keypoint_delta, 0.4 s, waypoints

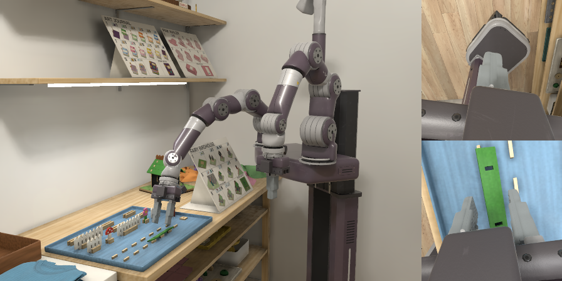R -176 491 1456, -15 90 -41, -91 4 41, 41. L 192 357 1305, 0 100 0, -75 0 66, 0. Base. Camera 550, 0 14 99, 100 1 0

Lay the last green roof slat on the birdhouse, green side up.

R506528531492476464492481464 L500500501 B500500500
